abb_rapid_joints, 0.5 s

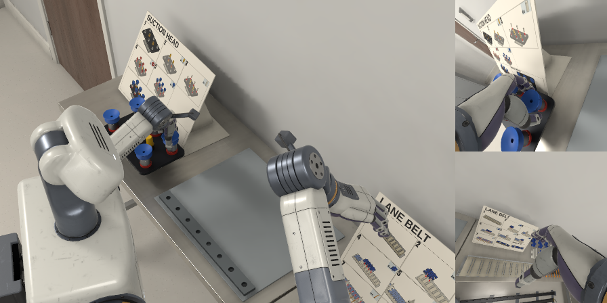R joints 101 33 -58 110 -106 112 -114, 500 -117 519, 0 0 -100, 100 0 0, 96, tips 15 -12 123, 21 106 124, 4 106 125, -13 107 122, -28 104 102. L joints -19 32 42 108 12 -85 48, 314 643 104, 1 -1 -100, -27 -96 1, 49, tips 15 -15 124, 24 -79 125, 6 -79 125, -10 -41 60, -22 -40 55. Torso joints 840. Base. Camera 122 -775 1445, 18 69 -70, 96 -28 -3
T_ROB_R: MoveAbsJ [100.5,33.5,-57.8,109.5,-106.4,112.2,-113.5], vmax, fine, tool0;
T_ROB_R: g_MoveTo 96.0;
T_ROB_R: Set_thumb [15.0,-12.0,123.1];
T_ROB_R: Set_index [21.1,105.6,124.2];
T_ROB_R: Set_middle [4.0,106.3,125.3];
T_ROB_R: Set_ring [-12.5,106.7,121.6];
T_ROB_R: Set_little [-28.1,104.4,102.2];
T_ROB_L: MoveAbsJ [-19.0,32.1,41.8,108.4,11.5,-85.1,47.9], vmax, fine, tool0;
T_ROB_L: g_MoveTo 49.3;
T_ROB_L: Set_thumb [15.1,-14.7,123.9];
T_ROB_L: Set_index [23.8,-78.7,125.1];
T_ROB_L: Set_middle [6.4,-79.2,125.1];
T_ROB_L: Set_ring [-9.7,-40.6,60.4];
T_ROB_L: Set_little [-21.8,-40.5,54.6];
Set_torso [840.2];
Set_base [0.0,0.0,0.0];

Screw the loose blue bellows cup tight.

T_ROB_R: MoveAbsJ [100.6,33.6,-57.7,109.9,-106.2,112.3,-113.3], vmax, fine, tool0;
T_ROB_R: Set_thumb [14.9,-12.0,123.1];
T_ROB_L: MoveAbsJ [-6.0,30.4,35.3,103.5,-7.4,-104.1,69.9], vmax, fine, tool0;
T_ROB_L: g_MoveTo 39.6;
T_ROB_L: Set_thumb [15.2,-19.6,123.9];
T_ROB_L: Set_index [23.8,-73.7,125.1];
T_ROB_L: Set_middle [6.4,-74.2,125.1];
T_ROB_L: Set_ring [-9.7,-40.5,66.1];
T_ROB_L: Set_little [-20.7,-39.4,59.8];
